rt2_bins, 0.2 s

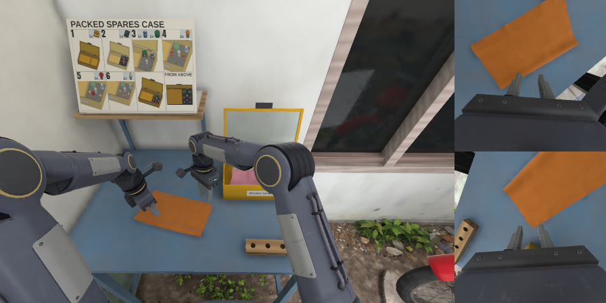R 495 83 87, -19 0 -98, 72 68 -14, 32. L 429 260 96, 1 -18 -98, -75 -65 11, 34. Base. Head 0 41. Camera 57 2 696, 75 0 -66, 0 -100 0

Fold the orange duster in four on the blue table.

0 127 127 126 132 122 147 174 119 112 125 134 126 148 176 128 128 128 128 128
